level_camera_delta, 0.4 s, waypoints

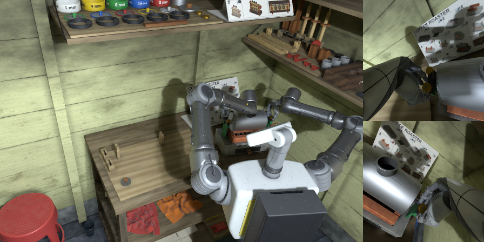R 616 974 1481, 1 100 0, -26 1 97, 27, tips 15 27 134, 26 68 135, 7 72 136, -11 46 60. L 342 973 1416, 2 100 0, 73 -1 -68, 30, tips 15 -26 134, 26 -72 136, 7 -71 135, -11 -46 62. Base. Camera 1202, 4 58 82, 100 -7 0

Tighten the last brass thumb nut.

R500499502500444502502t500501500i500504500m500501499r500499506 L500502500500443501499t500497500i500499499m500498500r500502508 B500500500
